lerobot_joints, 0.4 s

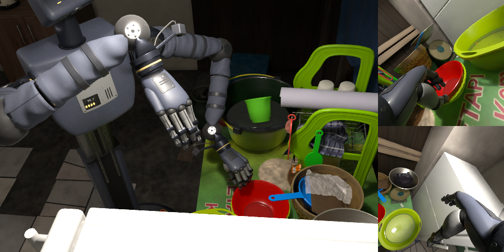R joints 117 11 -78 86 -101 99 -107, 524 37 1458, 0 0 -100, 100 0 0, 96, tips 15 -12 123, 21 106 124, 4 106 125, -13 107 122, -28 104 102. L joints 7 65 -67 106 -44 -42 113, 404 323 886, 33 0 -94, -94 3 -33, 19, tips 15 -27 124, 21 -62 126, 4 -60 125, -12 -62 122, -28 -68 109. Torso joints 900. Camera 1044 -268 2016, -62 39 -68, 61 79 -10
{"right_j1.pos": 117.0, "right_j2.pos": 10.5, "right_j3.pos": -78.4, "right_j4.pos": 85.7, "right_j5.pos": -100.6, "right_j6.pos": 98.9, "right_j7.pos": -106.7, "right_grip.pos": 100, "right_thumb_x.pos": 14.9, "right_thumb_y.pos": -12.0, "right_thumb_z.pos": 123.1, "right_index_x.pos": 21.1, "right_index_y.pos": 105.6, "right_index_z.pos": 124.2, "right_middle_x.pos": 3.9, "right_middle_y.pos": 106.3, "right_middle_z.pos": 125.3, "right_ring_x.pos": -12.6, "right_ring_y.pos": 106.7, "right_ring_z.pos": 121.6, "right_little_x.pos": -28.2, "right_little_y.pos": 104.4, "right_little_z.pos": 102.2, "left_j1.pos": 6.9, "left_j2.pos": 65.0, "left_j3.pos": -67.0, "left_j4.pos": 105.5, "left_j5.pos": -44.3, "left_j6.pos": -41.8, "left_j7.pos": 113.1, "left_grip.pos": 20, "left_thumb_x.pos": 15.5, "left_thumb_y.pos": -26.9, "left_thumb_z.pos": 124.5, "left_index_x.pos": 21.3, "left_index_y.pos": -62.0, "left_index_z.pos": 126.0, "left_middle_x.pos": 4.5, "left_middle_y.pos": -60.5, "left_middle_z.pos": 124.9, "left_ring_x.pos": -12.3, "left_ring_y.pos": -61.9, "left_ring_z.pos": 121.6, "left_little_x.pos": -27.8, "left_little_y.pos": -67.6, "left_little_z.pos": 109.2, "t1.pos": 900.4}

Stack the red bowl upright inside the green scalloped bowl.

{"right_j1.pos": 117.0, "right_j2.pos": 10.6, "right_j3.pos": -78.4, "right_j4.pos": 85.6, "right_j5.pos": -100.6, "right_j6.pos": 98.8, "right_j7.pos": -106.7, "right_grip.pos": 100, "right_thumb_x.pos": 14.9, "right_thumb_y.pos": -12.0, "right_thumb_z.pos": 123.1, "right_index_x.pos": 21.1, "right_index_y.pos": 105.6, "right_index_z.pos": 124.3, "right_middle_x.pos": 3.9, "right_middle_y.pos": 106.3, "right_middle_z.pos": 125.3, "right_ring_x.pos": -12.6, "right_ring_y.pos": 106.7, "right_ring_z.pos": 121.6, "right_little_x.pos": -28.2, "right_little_y.pos": 104.3, "right_little_z.pos": 102.2, "left_j1.pos": 6.2, "left_j2.pos": 67.1, "left_j3.pos": -66.8, "left_j4.pos": 108.6, "left_j5.pos": -43.5, "left_j6.pos": -42.8, "left_j7.pos": 112.6, "left_grip.pos": 17, "left_thumb_x.pos": 14.8, "left_thumb_y.pos": -30.6, "left_thumb_z.pos": 124.5, "left_index_x.pos": 21.3, "left_index_y.pos": -62.5, "left_index_z.pos": 125.2, "left_middle_x.pos": 4.5, "left_middle_y.pos": -61.0, "left_middle_z.pos": 125.1, "left_ring_x.pos": -12.3, "left_ring_y.pos": -62.4, "left_ring_z.pos": 121.4, "left_little_x.pos": -27.7, "left_little_y.pos": -64.8, "left_little_z.pos": 109.3, "t1.pos": 900.3}
